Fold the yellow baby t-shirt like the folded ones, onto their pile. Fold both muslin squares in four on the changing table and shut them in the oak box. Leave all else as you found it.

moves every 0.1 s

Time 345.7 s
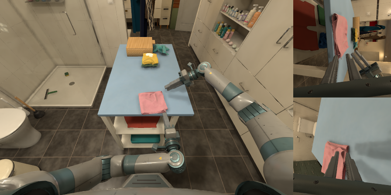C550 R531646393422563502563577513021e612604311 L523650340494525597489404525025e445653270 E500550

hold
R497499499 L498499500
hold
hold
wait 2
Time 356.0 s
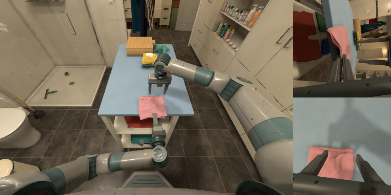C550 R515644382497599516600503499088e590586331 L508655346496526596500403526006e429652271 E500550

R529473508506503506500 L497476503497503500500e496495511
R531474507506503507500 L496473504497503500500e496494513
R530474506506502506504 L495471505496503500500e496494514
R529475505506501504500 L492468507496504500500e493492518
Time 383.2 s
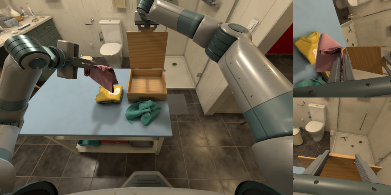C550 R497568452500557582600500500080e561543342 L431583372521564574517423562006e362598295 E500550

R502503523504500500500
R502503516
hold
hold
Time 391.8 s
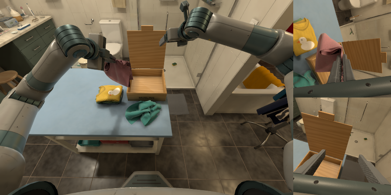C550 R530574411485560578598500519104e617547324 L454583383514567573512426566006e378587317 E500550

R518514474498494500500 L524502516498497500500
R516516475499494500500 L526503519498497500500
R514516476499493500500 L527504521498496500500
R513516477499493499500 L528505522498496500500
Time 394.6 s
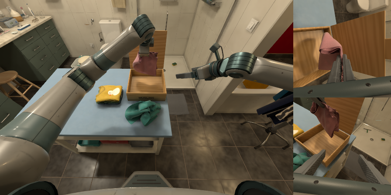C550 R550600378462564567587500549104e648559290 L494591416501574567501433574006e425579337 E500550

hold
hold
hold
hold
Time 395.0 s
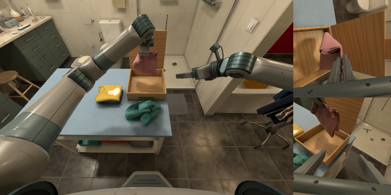C550 R550600378462564567587500549104e648559290 L494591416501574567501433574006e425579337 E500550

hold
hold
hold
hold
hold
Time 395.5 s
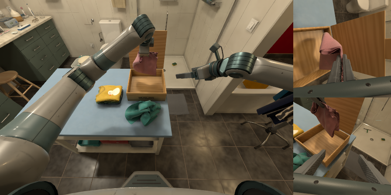C550 R550600378462564567587500549104e648559290 L494591416501574567501433574006e425579337 E500550

hold
hold
hold
L500504505
L501509511501500500500
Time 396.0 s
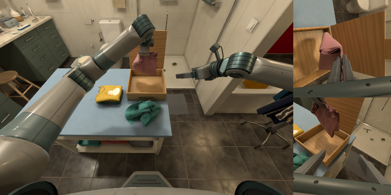C550 R550600378462564567587500549104e648559290 L494591417501574567501433574006e425579337 E500550

L501514517502500500500
L501515518
L501515519503500499500
L502514518
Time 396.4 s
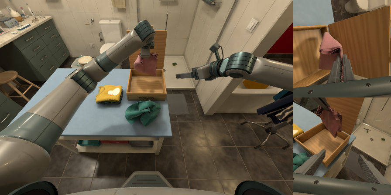C550 R550600378462564567587500549104e648559290 L495597424501573568501432573006e427581337 E500550

L501516515503500499500
L501518513503500500500
L500521511503500500500
L500521511503500500500
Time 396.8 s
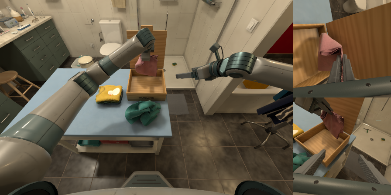C550 R550600378462564567587500549104e648559290 L495604429501571571501429571006e428584336 E500550

L500519511503500499500
L500517512503500499500
L500515513503500500500
L499515513
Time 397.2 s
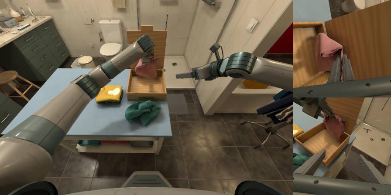C550 R550600378462564567587500549104e648559290 L496610433501569573501427569006e429587335 E500550

L499515513502500500500
L499515512502500500500
L499515507
L499515500
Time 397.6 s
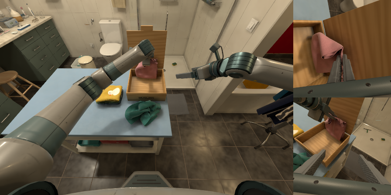C550 R550600378462564567587500549104e648559290 L496616437501567574501426567006e431589335 E500550

L498511491
L498507485500499499500
L498503482499499499500
L498502481498500500500
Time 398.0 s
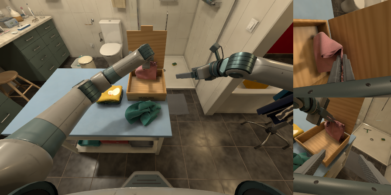C550 R549600378462564567587500549104e648559290 L495619433501567574500426567006e429593333 E500550

L497503480498500501500
L497505479497500503500
L496506478497500504500
L496507478497500505500
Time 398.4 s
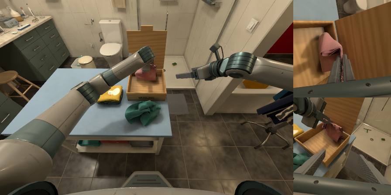C550 R550600378462564567587500549104e648559290 L495620427499569572503428569006e427595332 E500550

L496509478497500505500
L496511479497499505500
L495513479497499506500
L495514478497499506500
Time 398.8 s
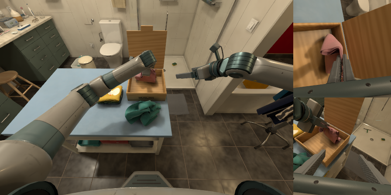C550 R550600378462564567587500549104e648559290 L494625419494572569507431572006e426597331 E500550

L495516478496500506500
L495517478496499506500
L495518479495499506500
L496518480496499506500
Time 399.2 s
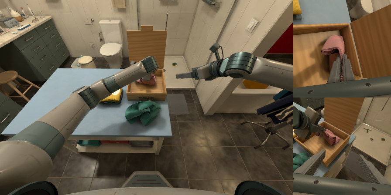C550 R550600378462564567587500549104e648559290 L492631412488574566512435575006e426599330 E500550

L496513485
hold
L498501497499500500500
L499499499
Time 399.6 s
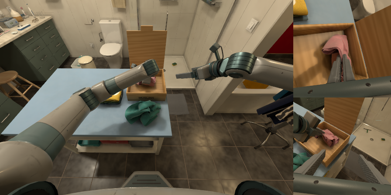C550 R550600378462564567587500549104e648559290 L492634410486575564513437576006e426601329 E500550

hold
hold
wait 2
L497503494500500502500
L496507489499500503500
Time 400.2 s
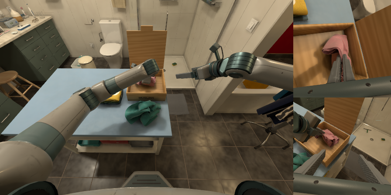C550 R550600378462564567587500549104e648559290 L492634410486575564513437577006e426601329 E500550

L494511484498500505500
L494512483498499505500
L494512483498499505500
L494512483498499505500
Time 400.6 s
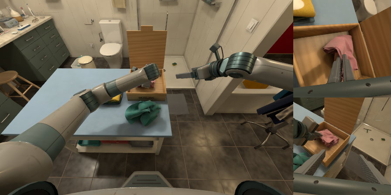C550 R550600378462564567587500549104e648559290 L490638405482576563516439578006e426603328 E500550

L496511485498499504500
L498511488497499503500
L500511490497499502500
L501511491497499501500
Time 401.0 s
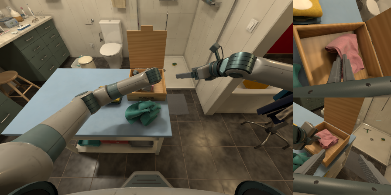C550 R550600378462564567587500549104e648559290 L490642400478577560518442580006e427605327 E500550

L506509491497499501500
L511508492497499500500
L516506493497499500500
L517506494497499500500
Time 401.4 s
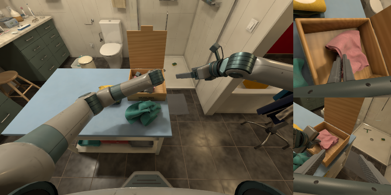C550 R550600378462564567587500549104e648559290 L493646398476578557517445582006e431606327 E500550

L513504496
hold
hold
hold
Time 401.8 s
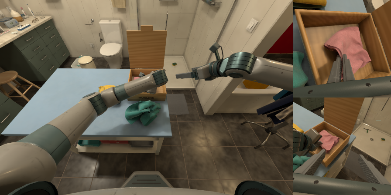C550 R549600378462564567587500549104e648559290 L496647397476579556517447583006e435606327 E500550

hold
hold
L498499499
hold
hold
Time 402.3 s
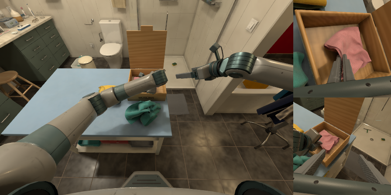C550 R549600378462564567587500549104e648559290 L496647397476579556517447583006e434606327 E500550

hold
hold
L499502496497502497500
L500505492494503493500
L500508489491504491500
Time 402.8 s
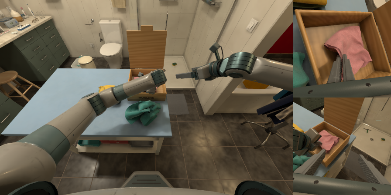C550 R549600378462564567587500549104e648559290 L496648396479581554517449584006e433607326 E500550

L500509489490504490500
L499509489489505490500
L499510490489506489500
L498510489488507489500
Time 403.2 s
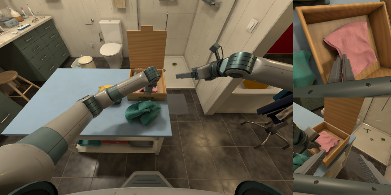C550 R549600378462564567587500549104e648559290 L496651394490588546516456588006e428609325 E500550

L497510490489507490500
L498506493492505493500
hold
L499502497
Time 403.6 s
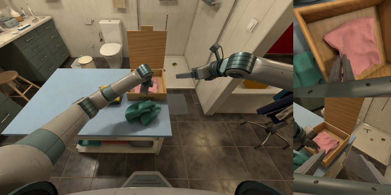C550 R550600378462564567587500549104e648559290 L496653391503593536518464592006e423610323 E500550

hold
hold
hold
hold
L498499499
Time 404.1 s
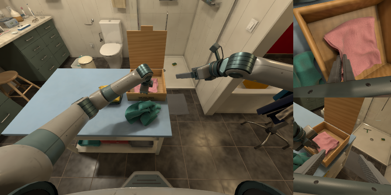C550 R550600378462564567587500549104e648559290 L496653391504593536518464592006e423611323 E500550

L498497499500500500516
L499496499
hold
hold
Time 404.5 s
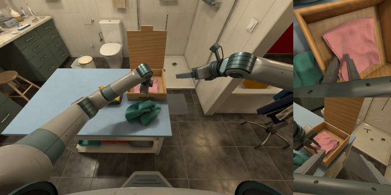C550 R550600378462564567587500549104e648559290 L496653391504593536518464592022e423610323 E500550

L499497498
L499492498e500494504
L499486497
L499482496500500500503
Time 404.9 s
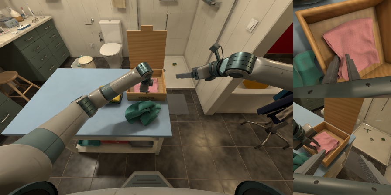C550 R550600378462564567587500549104e648559290 L496650390503593536518464592023e422609324 E500550

L499480495499500500504
L498477495
L498473495498499499500
L498470495498498499500
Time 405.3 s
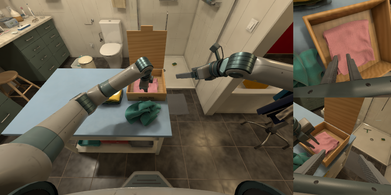C550 R550600378462564567587500549104e648559290 L495642389504594534518466592026e422606326 E500550

L497469496497498499504
L497470496497498499500
L496470495497498498505e498479511
Re499497502 L493469488496496499500e490471513
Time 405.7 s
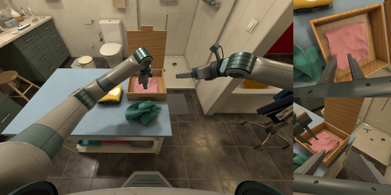C550 R550600378462564567587500549104e648559290 L495632388504595531515468594035e423601329 E500550

L489467481496495500505e483464514
L487466475496494500500e480459514
L487467475496495500500e480460512
L490477481496496500500e486470508
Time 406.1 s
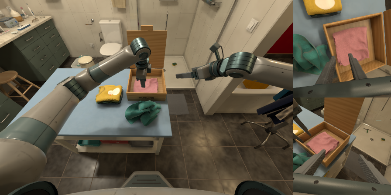C550 R550600378462564567587500549104e648558290 L491621380503596528509472596040e416588333 E500550

hold
L497497496
hold
hold
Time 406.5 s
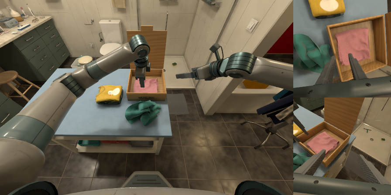C550 R550600378462564567587500549104e648558290 L490620379502597526508474596040e414584334 E500550

R497506493496501505496 L494495493504499496500e484498497
R496513488493502511500 L489492487507499492500e467495493
R495518483489504516496 L483490483510498489500e453492489
R494519482489504517500 L482489481510498489500e450493486
